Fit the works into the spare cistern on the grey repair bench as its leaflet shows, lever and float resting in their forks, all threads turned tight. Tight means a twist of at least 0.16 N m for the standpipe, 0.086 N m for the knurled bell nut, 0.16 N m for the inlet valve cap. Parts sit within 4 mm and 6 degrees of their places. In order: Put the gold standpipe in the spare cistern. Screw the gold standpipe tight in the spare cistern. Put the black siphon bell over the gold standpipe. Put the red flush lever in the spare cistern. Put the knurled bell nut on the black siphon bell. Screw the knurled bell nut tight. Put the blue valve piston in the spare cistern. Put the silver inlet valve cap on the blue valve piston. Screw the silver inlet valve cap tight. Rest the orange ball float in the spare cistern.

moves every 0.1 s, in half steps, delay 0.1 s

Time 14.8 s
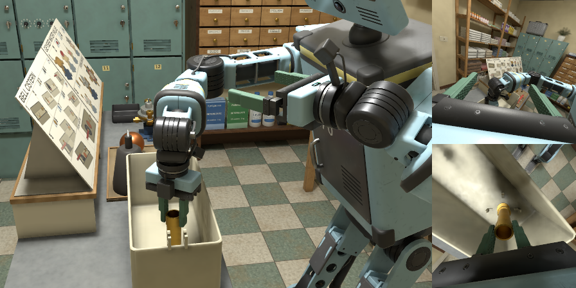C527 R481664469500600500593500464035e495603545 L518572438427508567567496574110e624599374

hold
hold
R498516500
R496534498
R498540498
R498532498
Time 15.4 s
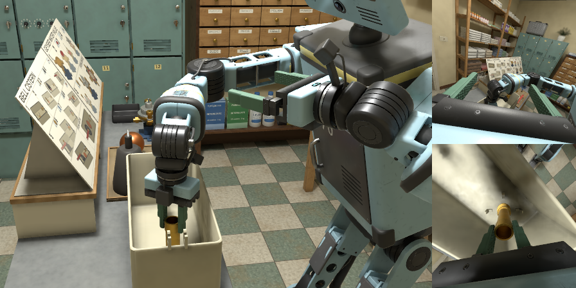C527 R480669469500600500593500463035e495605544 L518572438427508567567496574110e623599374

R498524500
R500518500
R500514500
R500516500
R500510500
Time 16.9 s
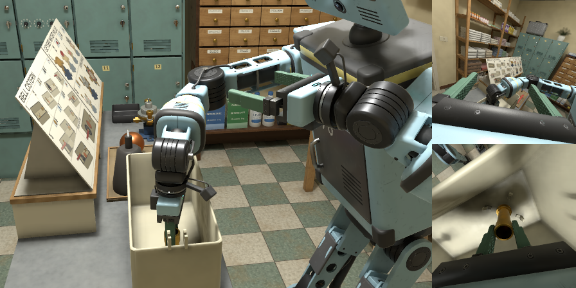C527 R480676469500600500496500400035e496610543 L518572438427508567567496574110e623599374

R500504500498620500500
R500504500498620500500
R500504500500620500500
R500504498500620502500
R500504498500620502500
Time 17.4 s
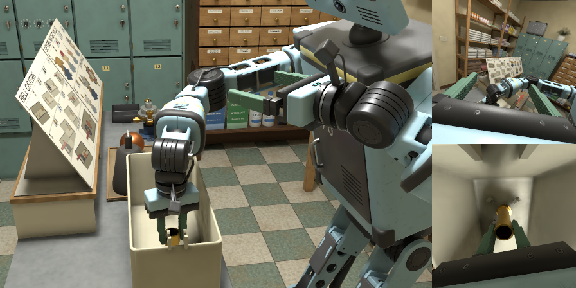C527 R480676469500600500405500470035e496612544 L518572438427508567567496574110e623599374

R500504500500620502500
R500504500500620502500
R500504500500620502500
R500504500500620502500
R500504500500620502500
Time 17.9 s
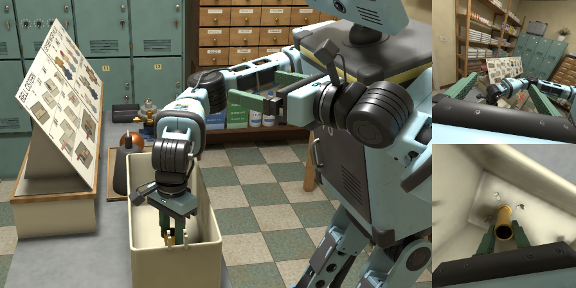C527 R480676469500600500431500572035e497613544 L518572438427508567567496574110e623599374

R500504500500620502500
R500504500500620500500
R500504500500620500500
R500504500500620500500
R500504500500620500500
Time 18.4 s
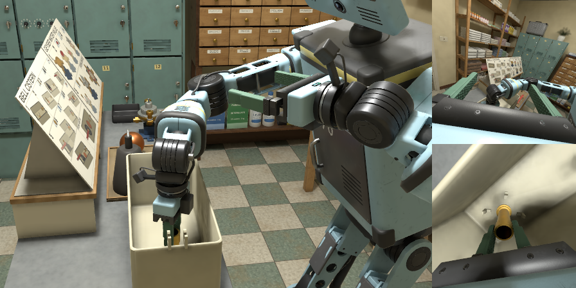C527 R480676469500600500534500594035e497615544 L518572438427508567567496574110e623599374

R500504500500620500500e500504500
R500504500500620500500
R500504500498614500500
R500502500500572502500
R500502500500526500500
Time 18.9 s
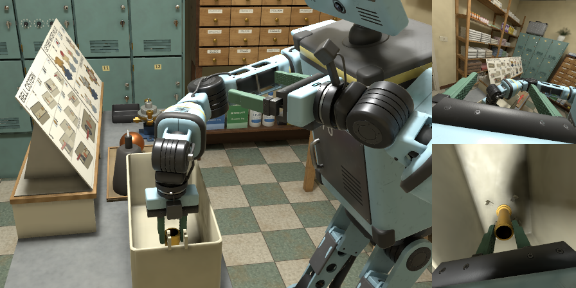C527 R480677469500600500598500517035e497617544 L518572438427508567567496574110e623599374

hold
hold
R500504500500500500514
hold
hold
hold
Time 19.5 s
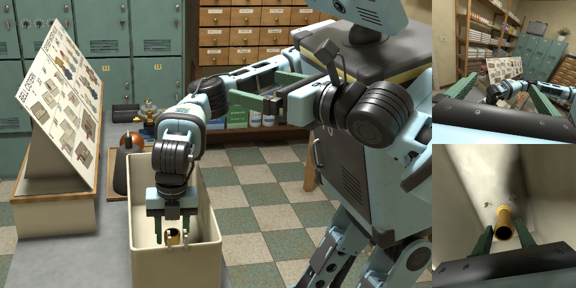C527 R480677469500600500599500513049e497617544 L518572438427508567567496574110e623599374

R500500500500474500500
R500500500500426500500
R498500500500394500500
R498500500500382500500
R500500500500380500500
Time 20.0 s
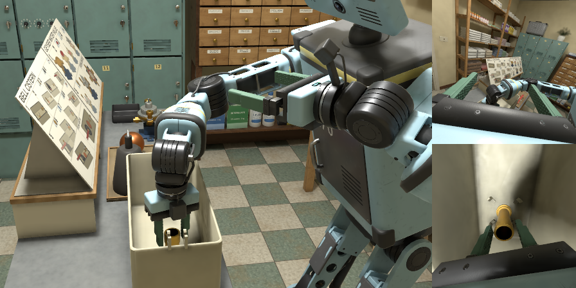C527 R480677469500600500583500556049e497616544 L518571438427508567567496574110e623599374

R502500500500380500500
R500500500500382500500
R500500500500384500500
R500500500500386500500
R500500500500386500500
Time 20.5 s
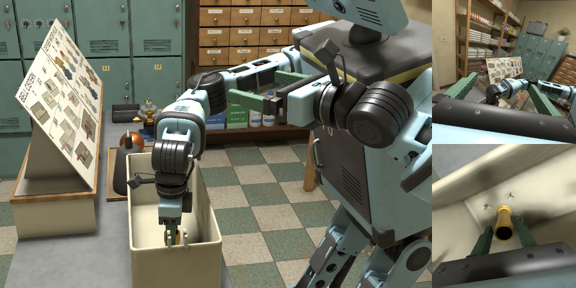C527 R480677469500600500486500599049e497614544 L518572438427508567567496574110e623599374

R500500500500386500500
R500500500500386500500
R500500500500386500500
R500500500500386500500
R500500500500386500500
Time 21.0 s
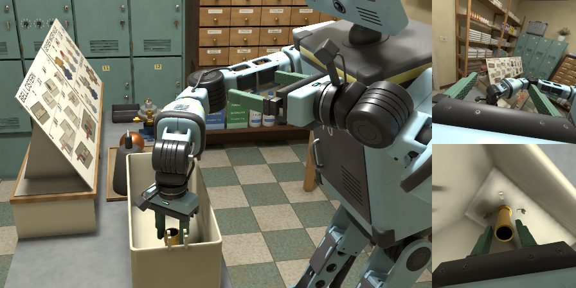C527 R480677469500600500407500536049e496612544 L518572438427508567567496574110e623599374

R500500500500386500500
R500500500500386500500
R500502500500388500500
R500502500502388500500
R500500500502386500500
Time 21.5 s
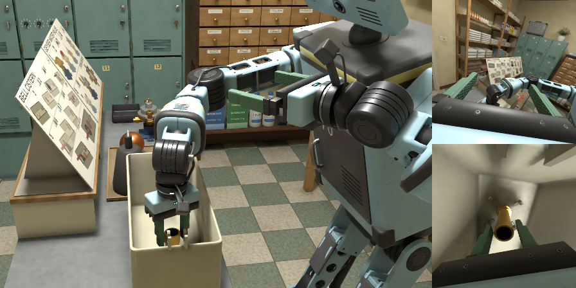C527 R480677469499600499423499436049e496611544 L518572438427508567567496574110e623599374

R500498500500384500500
R500500500500386500500
R500500500500388500474
R500500500500420500500
R500500500500466500500
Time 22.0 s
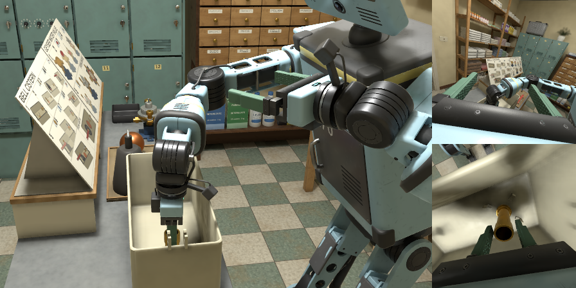C527 R480677469499600500519500402041e496610544 L518572438427508567567496574110e623599374

R500500500
hold
R500500500500534500500
R500500500500580500500
R500500500500606500500
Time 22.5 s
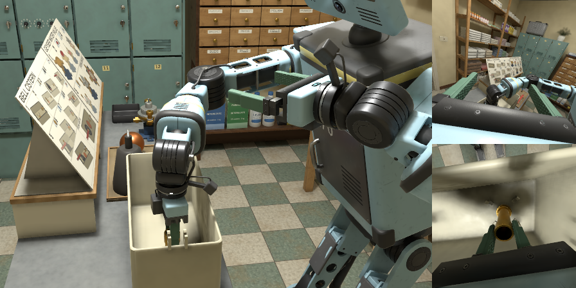C527 R480677469499600500524500403035e496610544 L518572438427508567567496574110e623599374

R500500500500612500500
R500500500500614500500
R500500500500614500500
R500500500498616500500
R500500500498614500500
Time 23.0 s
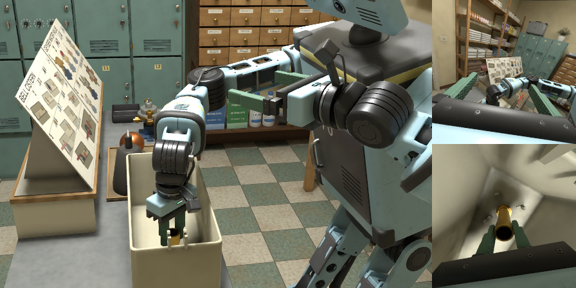C527 R480677469499600500429500429035e496611543 L518572438427508567567496574110e623599374

R500500500498614500500
R500500500498614500500
R500500500498614500500
R500500500498614502500
R500500500498614502500
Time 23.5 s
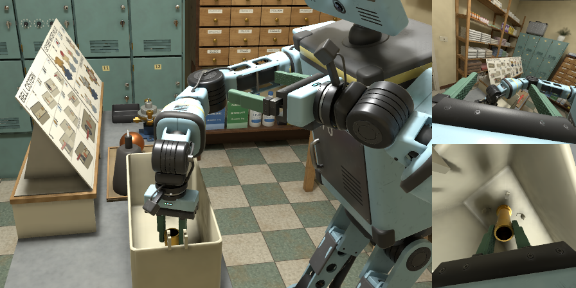C527 R480677469500600500404500528035e496613544 L518572438427508567567496574110e623599374

R500500500500614502500
R500500500500614502500
R500500500500614502500
R500500500500614502500
R500500500500616502500
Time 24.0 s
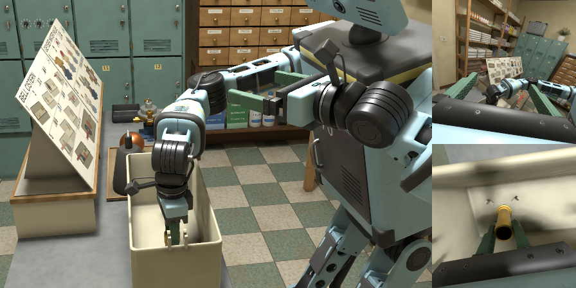C527 R480677469500600500478500598035e497614544 L518572438427508567567496574110e623599374

R500500500500618502500
R500500500500620500500
R500500500500620500500
R500500500500620500500
R500500500500614500500
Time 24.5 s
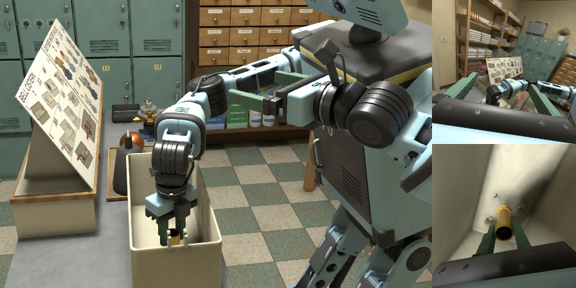C527 R480677469500600500577500564035e497616544 L518572438427508567567496574110e623599374

R500500500500574500500
R500500500500528500500
hold
hold
R500500500500500500514
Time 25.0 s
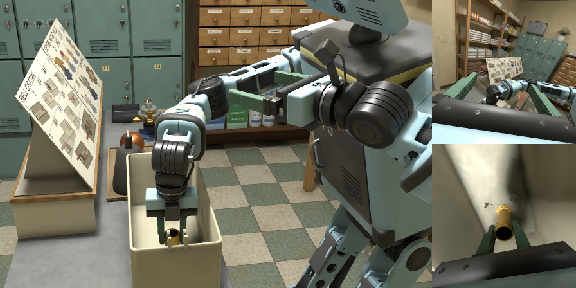C527 R480677469500600500599500513035e497618544 L518572438427508567567496574110e623599374

hold
hold
hold
R500500500500478500500
R500500500500432500500
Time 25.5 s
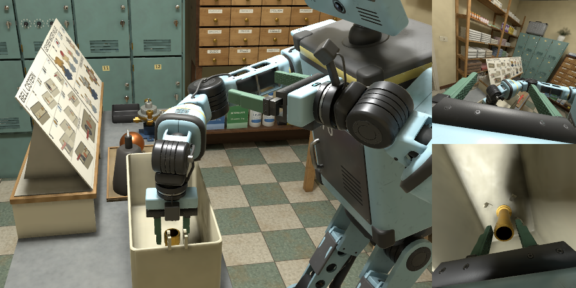C527 R480678469500600500599500515049e497618544 L518572438427508567567496574110e623599374

R500500500500394500500
R500500500500382500500
R500500500500380500500
R500500500500380500500
R500500500500382500500
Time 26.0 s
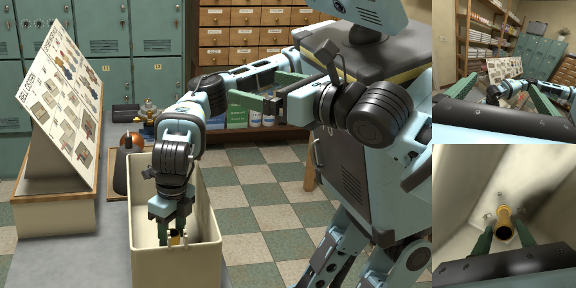C527 R480677469500600500542500591049e497616544 L518572438427508567567496574110e623599374

R500500500500384500500
R500500500500386500500
R500500500500386500500
R500500500500386500500
R500500500500388500500
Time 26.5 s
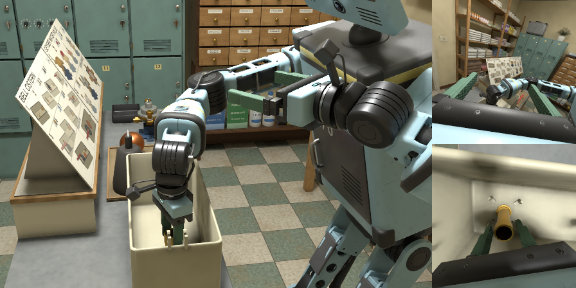C527 R480678469500600500439500579049e497614544 L518572438427508567567496574110e623599374

R500500500500386500500
R498500500500386500500
R498500500500388500500
R500500498500386500500
R502500498500386500500
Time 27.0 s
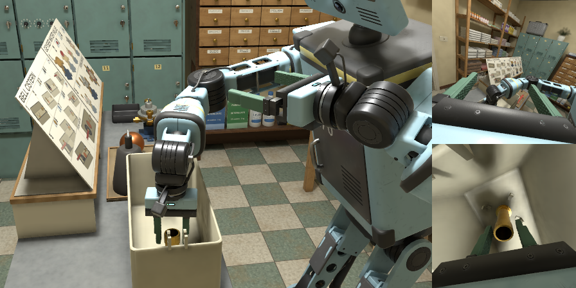C527 R480678469499600500401499486049e496612544 L518572438427508567567496574110e623599374

R500500500500386500500
R500500502500386500500
R500500502502386500500
R500500500502386500500
R500498498500386500500
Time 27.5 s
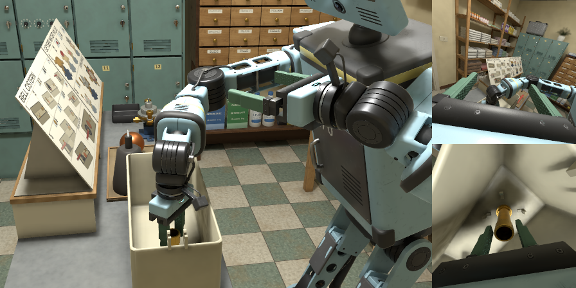C527 R480678469499600500465500406049e496611544 L518572438427508567567496574110e623599374

R500500500500388500474
R500500500500416500500
R500500500500462500500
hold
hold
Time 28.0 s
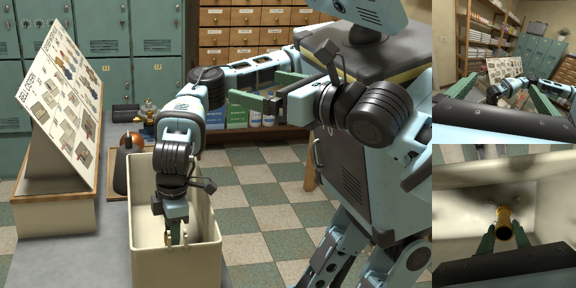C527 R480678469499600500534500406036e496610544 L518572438427508567567496574110e623599374

R500500500500530500500
R500500500500576500500
R500500500500604500500
R500500500500612500500
R500500500500614500500
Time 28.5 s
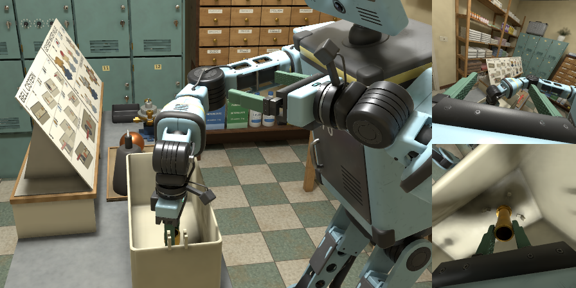C527 R480678469499600500477500403036e496611544 L518572438427508567567496574110e623599374

R500500500500614500500
R500500500498616500500
R500500500498614500500
R500500500498614500500
R500500500498614500500
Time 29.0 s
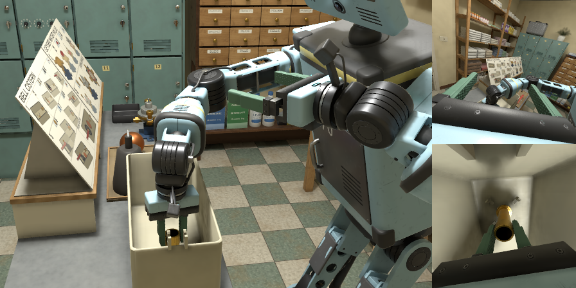C527 R480678469500600500404500473036e496612543 L518572438427508567567496574110e623599374

R500500500498614502500
R500500500498614502500
R500500500500614502500
R500500500500614502500
R500500500500614502500
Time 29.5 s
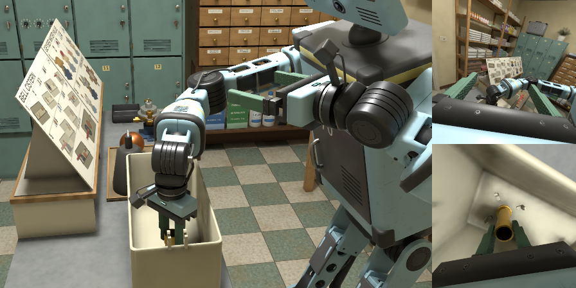C527 R480678469500600500430500572036e497613544 L518572438427508567567496574110e623599374

R500500500500614502500
R500500500500614502500
R500500500500616502500
R500500500500618502500
R500500500500620500500
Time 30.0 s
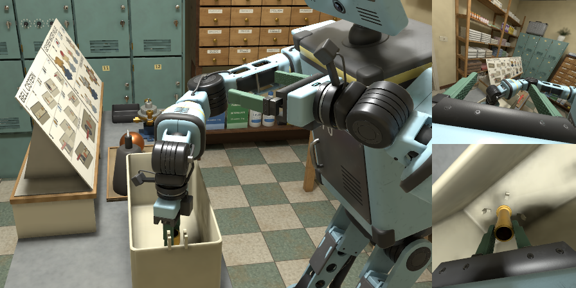C527 R480678469500600500530500595036e497615544 L518572438427508567567496574110e623599374

R500500500500620500500
R500500500500620500500
R500500498500616500500
R500500498500580500500
hold
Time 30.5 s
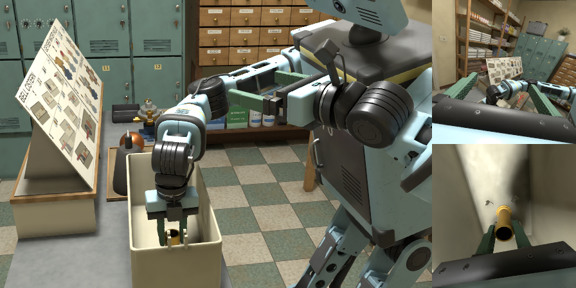C527 R480678469500600500598500519036e497618544 L518572438427508567567496574110e623599374

R500500498500506500500
hold
R500500498500500500513
hold
hold
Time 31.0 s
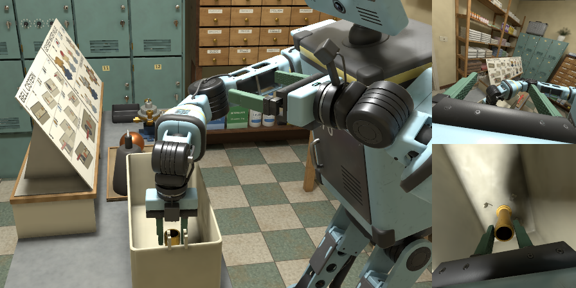C527 R480678469500600500599500512047e498618544 L518572438427508567567496574110e623599374

hold
R500500502500496500500
R500500502500462500500
R500500500500420500500
R500498500500398500500
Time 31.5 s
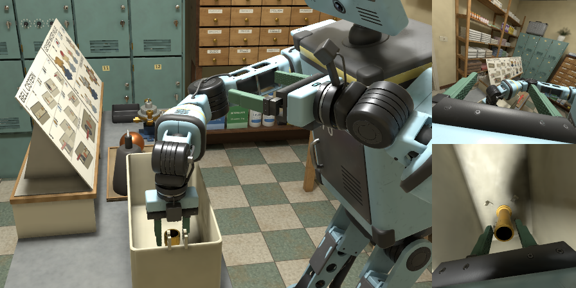C527 R480678469500600500595500531049e497618544 L518572438427508567567496574110e623599374

R500498500500390500500
R500500500500390500500
R500502500500390500500
R500500500500390500500
R500500500500392500500
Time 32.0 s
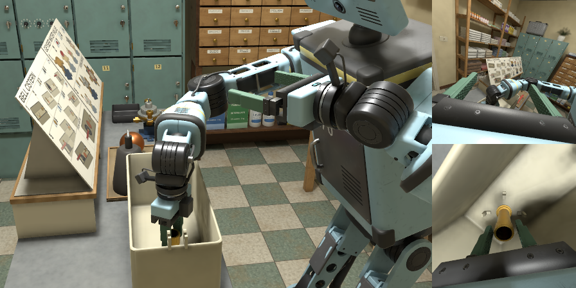C527 R480678469500600500523500597049e497616544 L518572438427508567567496574110e623599374

R500500500500392500500
R500500500500390500500
R500498500500390500500
R500500500500390500500
R500500500500390500500
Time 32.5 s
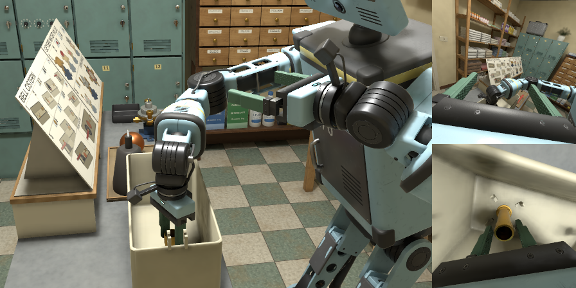C527 R480678469500600500436500577049e497614544 L518572438427508567567496574110e623599374

R500500500500392500500
R498500500500390500500
R498500500500390500500
R500500500500392500500
R502500500500392500500
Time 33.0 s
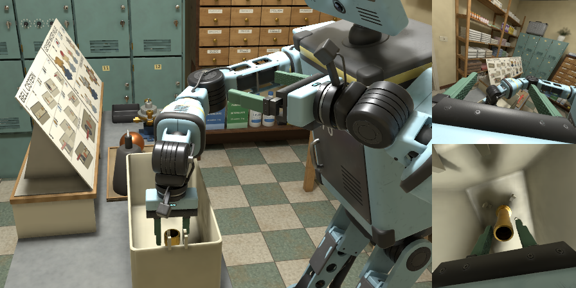C527 R480678469499600500403499475049e496612544 L518572438427508567567496574110e623599374

R500500500500390500500
R500500500502390500500
R500500500502390500500
R500500500500394500474
R500500500500428500500
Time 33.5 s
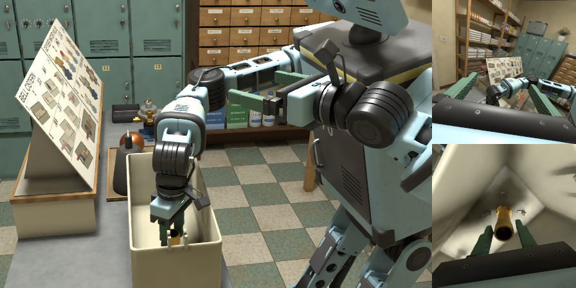C527 R480678469499600500470500404047e496611543 L518572438427508567567496574110e623599374

R500500500500470500500
hold
R500500500500504500500
R500500500500538500500
R500500500500580500500
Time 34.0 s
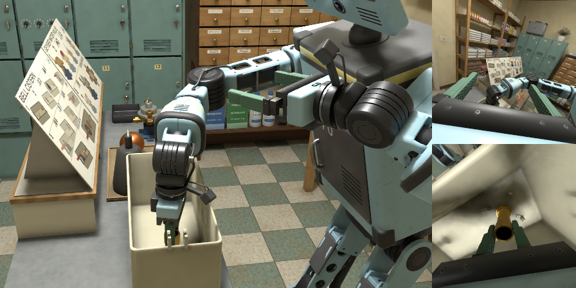C527 R480678469499600500489500401035e496611544 L518572438427508567567496574110e623599374

R500500500500604500500
R500500500500608500500
R500500500498610500500
R500500500498610500500
R500500500498610500500
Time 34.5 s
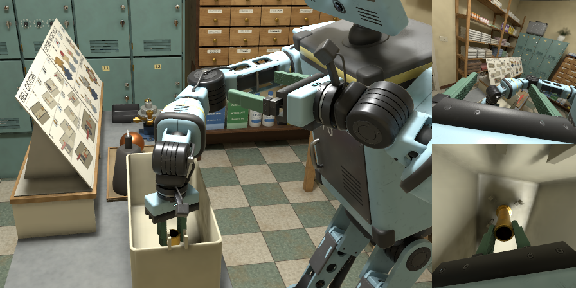C527 R480678469499600500412500453035e496612543 L518572438427508567567496574110e623599374

R500500500500610500500
R500500500500608500500
R500500500500608500500
R500500500500610500500
R500500500500610502500
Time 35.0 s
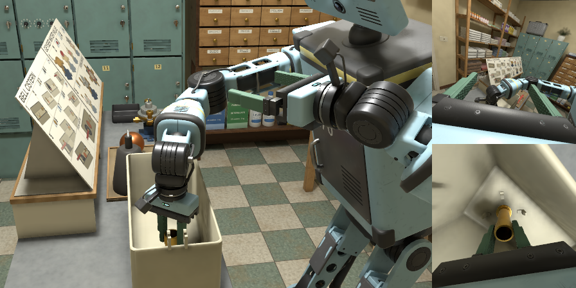C527 R480678469500600500414500551035e497613544 L518572438427508567567496574110e623599374

R500500500500610502500
R500500500500610502500
R500500500500608500500
R500500500500608500500
R500500500500610500500
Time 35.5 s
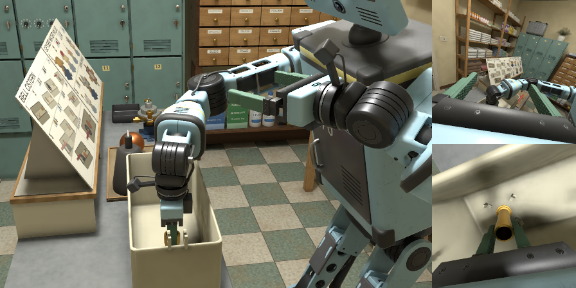C527 R480678469500600500498500600035e497615544 L518572438427508567567496574110e623599374

R500500500500612502500
R500500500500610502500
R500500500500612500500
R500500500498612500500
R500500500498610500500
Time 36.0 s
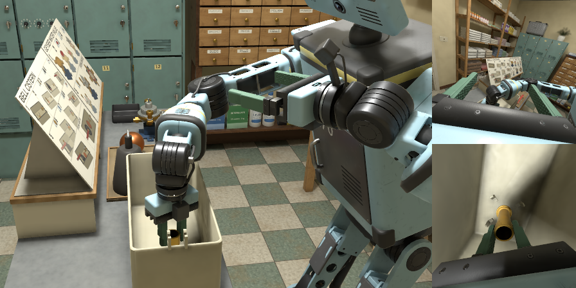C527 R480678469500600500584500554036e497617544 L518572438427508567567496574110e623599374

R500502500500576500500
R498502500500532500500
R500502500
hold
R500502500498504500511
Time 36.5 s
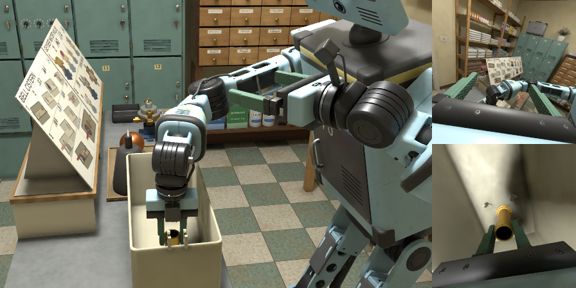C527 R480678469499600500599500515035e498618544 L518572438427508567567496574110e623599374

hold
R500500500500504500500
hold
hold
hold
R500480500
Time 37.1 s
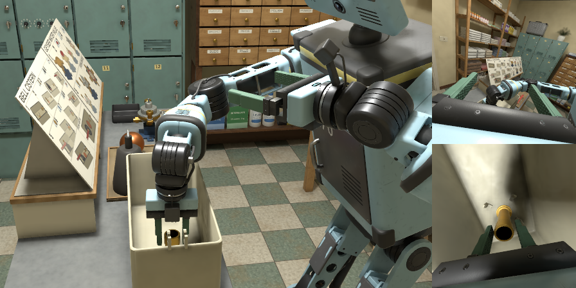C527 R480678469500600500599500512046e498618544 L518572438427508567567496574110e623599374

R498456502
R495442514498496502500
R490442533498490504500
R477444559499474512500
R467450582497458518503
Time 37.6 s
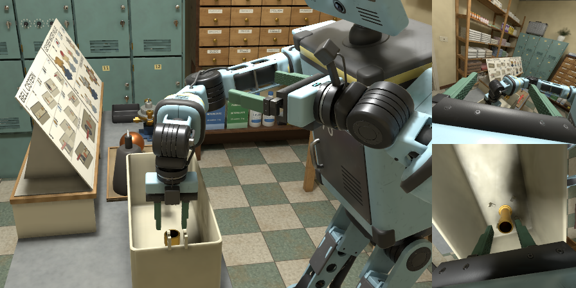C527 R479667472498600499599502516046e494613549 L518572438427508567567496574110e623599374

R462458600497446526500e471466618
R458462607500438530500
R456466609504436532500
R456470611508436534500
R456474613510438537500
